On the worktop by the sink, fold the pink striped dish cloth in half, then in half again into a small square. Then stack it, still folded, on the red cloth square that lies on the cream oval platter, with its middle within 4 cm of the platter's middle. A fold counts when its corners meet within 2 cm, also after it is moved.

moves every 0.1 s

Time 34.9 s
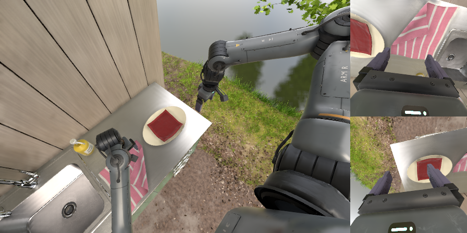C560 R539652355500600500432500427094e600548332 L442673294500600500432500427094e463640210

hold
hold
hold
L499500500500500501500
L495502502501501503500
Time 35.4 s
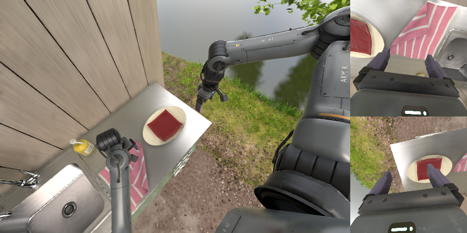C560 R539651355500600500432500427094e600548332 L442673294499600500432499427094e463640209

L489504506502503508500
L482505510503505513500
L477507514504508517500
L473509517506511520500
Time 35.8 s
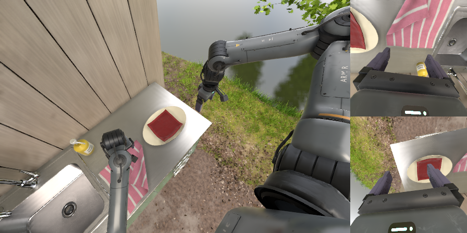C560 R539651355500600500432500427094e600548332 L434676299478597507426488434094e457640208

L473511520508514521500
L475515522508517520500e475497486
L480520521508521519500e470495484
L486527515508524515500e468493482
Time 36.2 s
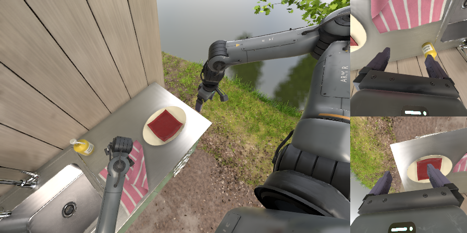C560 R539651355500600500432500427094e600548332 L424683308455585528416471454094e446638203

L494530510505528511500e466489482
L503521508500538511500e461480486
L507515501495545510500e456472489
L505521483490544506500e456467488
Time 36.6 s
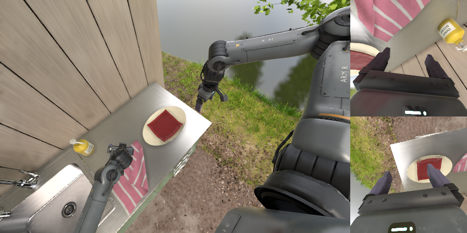C560 R539651355500600500432500427094e600548332 L425693309465579550410456507094e429629198

L497529459484538501500e459466486
L490532440480531497500e463465485
L483530426477524495500e468466485
L480523419475517494500e474468485
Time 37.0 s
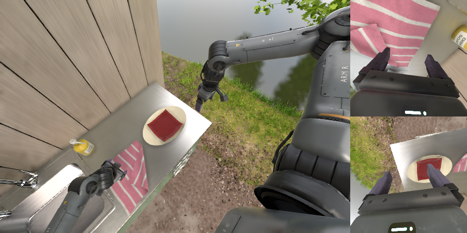C560 R539651355500600500432500427094e600548332 L419706282487593533422470555094e413614191

L479515420476511493500e479471486
L480508426479507493500e483475488
L483503437482504494500e488480490
L488500452486502495500e492486493
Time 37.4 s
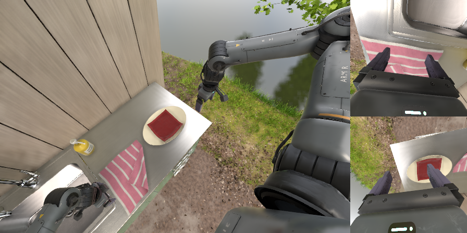C560 R539652355500600500432500427094e600548332 L411710254497600508426493567094e405603185

L493498472491501497500e496493496
L498499488496500499500e498496500
L500500497e499498501
hold
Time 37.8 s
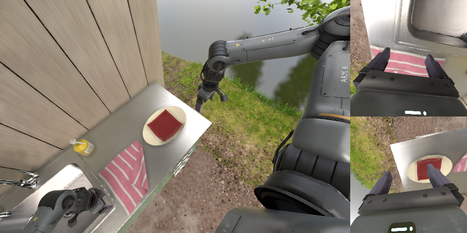C560 R539651355500600500432500427094e600548332 L409709246500600500426500568094e403601184

hold
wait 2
R502501501500501500500
R505503502500502501500
R508505502499502501500
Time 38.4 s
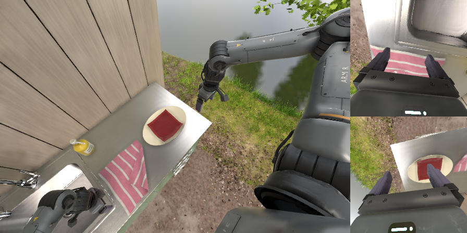C560 R540652356499600500431500428094e602549331 L409709246500600500426500568094e403601184

R511507502498503502500e511506496
R512509503498504502500
R514512502498505502500 L500500500
R515516499497505503500e519520493
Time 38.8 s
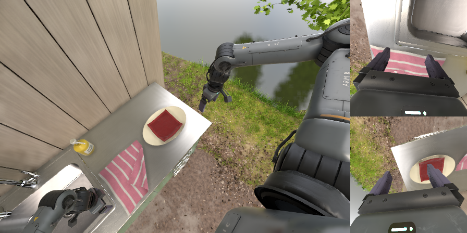C560 R545656357496600497427495432094e607554330 L409709247500600500426500568094e404601184

R513520496497505504500e519523492
R511523494496505504500e518527492
R508528489494505505500e515531491
R503532485493504506500e512535493
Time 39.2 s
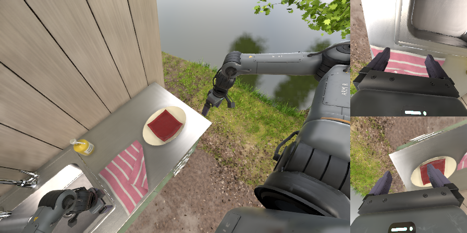C560 R550665354490599492423487438094e615566326 L409709246500600500426500568094e403601184

R496535480493502506500e508540492
R489538474492501506500e504542493
R478538469492499507500e497547494
R469538464492497508500e491547495
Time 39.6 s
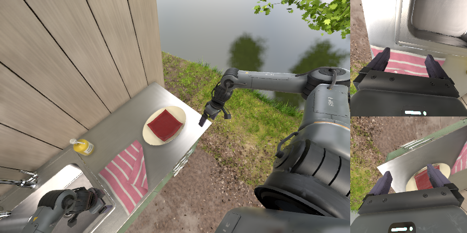C560 R545683343479595479424471442094e616585323 L409709247500600500426500568094e403601184

R462538458491494508500e484548496
R454534454491491508500e476547498
R445530450492489509500e468545500
R440525447493487509500e460541501
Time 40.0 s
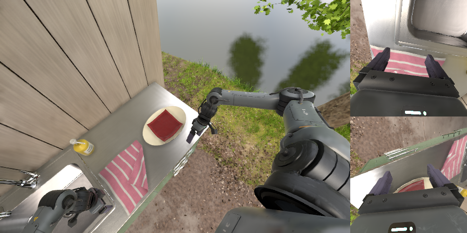C560 R525698322471588463437453438094e606606322 L409709246500600500426500568094e403601184

R438518445494484508500e453537502
R437512444496481508500e447531503
R439508444498479508500e442524503
R442503445500478508500e439517502
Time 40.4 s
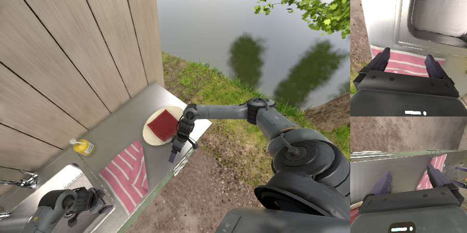C560 R497705297473582449463442427094e583620323 L409709246500600500426500568094e403601184

R447499448502477507500e437510502
R452497452504475506500e435503501
R458496458507475506500e436496499
R464496464509476506500e439489498
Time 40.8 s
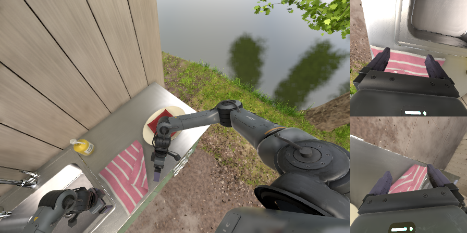C560 R475704276485583446498445416094e554622323 L409709246500600500426500568094e404601184

R470496472510476505500e441484496
R474496480512476504500e444481494
R477497487513478504500e449478492
R480497493514479504500e454475491
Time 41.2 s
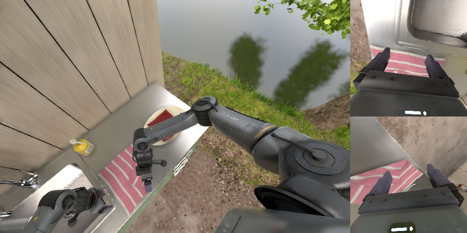C560 R463702266496591458533462414094e529613321 L409709246500600500426500568094e404601184

R482497500514480503500e458474489
R483496505514482503500e463474489
R484496509514485503500e468475489
R486495511513486502500e472477488
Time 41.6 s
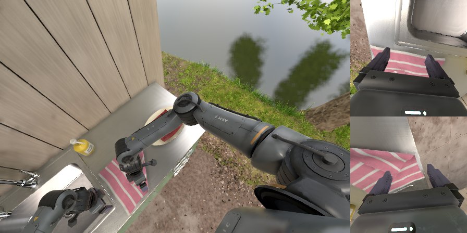C560 R455701268501598479558482420094e512602316 L409709246500600500426500568094e404601184

R487495512512488502500e477479489
R488495512510490502500e481482490
R490495510509492501500e486486491
R492495509507494501500e488488492
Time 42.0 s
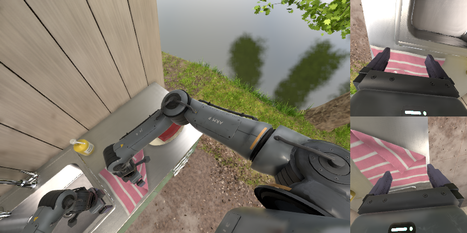C560 R450699273501600495570496429094e504594312 L409709247500600500426500568094e403601184

R494497507505496501500
R497498504503497500500
hold
R500500500
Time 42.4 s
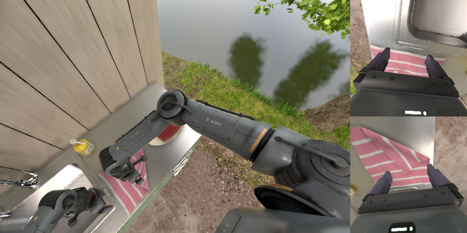C560 R448698275500600500574500432094e501592310 L409709246500600500426500568094e404601184

hold
hold
R491509495500500501474
R482518491500500501460
R479524489500501500460
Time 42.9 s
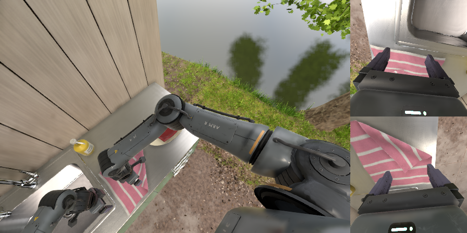C560 R445701274500600500574500432094e499595305 L409709247500600500426500568094e404601184

R480528490500501500460
R483530492
R486530493500500501460
R489526496501500501460
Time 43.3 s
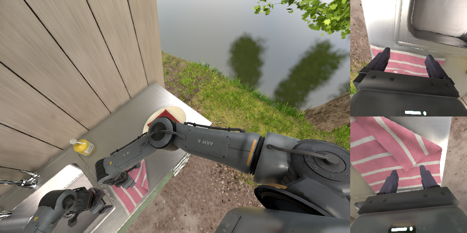C560 R437715270500600500573500432054e494604290 L409709246500600500426500568094e404601184

R493523497501500500460
R496521498500500500460
R497520499500500501460
R499512500
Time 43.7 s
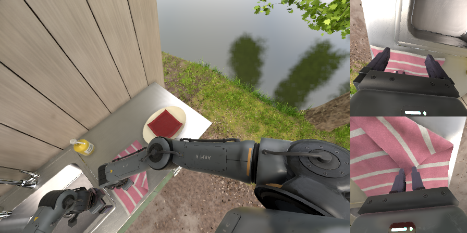C560 R434725269500600500573500432014e493610278 L409709246500600500426500568094e404601184

hold
hold
hold
hold
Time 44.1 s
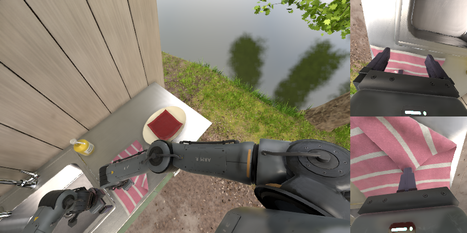C560 R434726269499600500573501432000e493611277 L409709246500600500426500568094e404601184

hold
hold
Re502506499
R499500500e504509497
Re505509498
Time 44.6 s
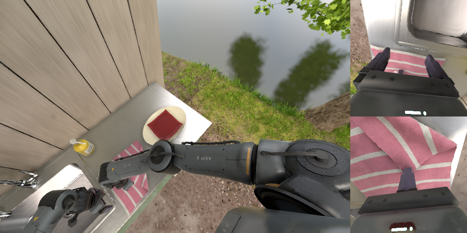C560 R434725269499600500573501432000e494613277 L409709246500600500426500568094e403601184

R500500500e505508500
Re505508501
Re506508501
Re506509502
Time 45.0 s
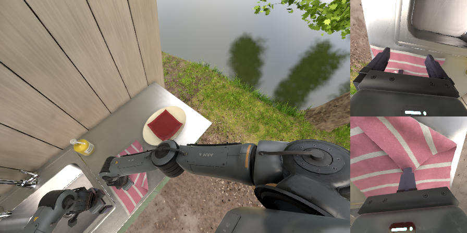C560 R434726269499600500573501432000e496616277 L409709246500600500426500568094e404601184

Re507509503
Re508510503
Re509511503
Re510512503
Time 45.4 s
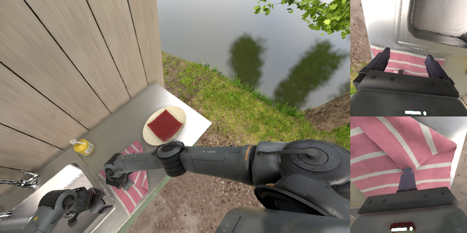C560 R434725269499600500573501432000e500620278 L409709246500600500426500568094e404601184

Re511513502
Re512513501
Re512514499
Re513515497
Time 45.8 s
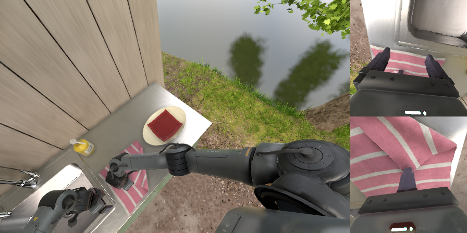C560 R434725269499600500573501432000e505626279 L409709247500600500426500568094e404601184

Re514515496
Re514515494
Re514515493
R500502500500500500500e509510494
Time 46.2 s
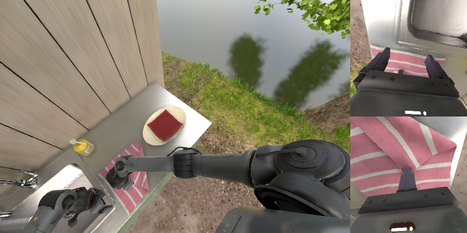C560 R434725269500600500573500432000e511632276 L409709246500600500426500568094e404601184

R500504500500499499500e501502496
R500505500e497498497
R500505500
R500506500
